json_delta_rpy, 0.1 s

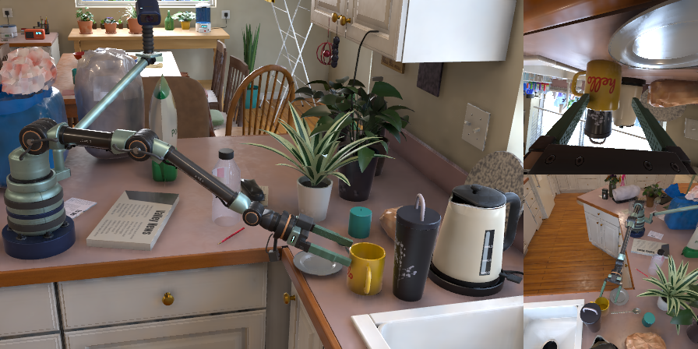R 731 289 78, 88 35 -31, -37 93 -1, 80. Camera 1172 -802 743, -49 79 -38, 84 54 2

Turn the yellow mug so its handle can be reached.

{"arm": {"position": {"x": -0.8, "y": 0.8, "z": -0.1}}}
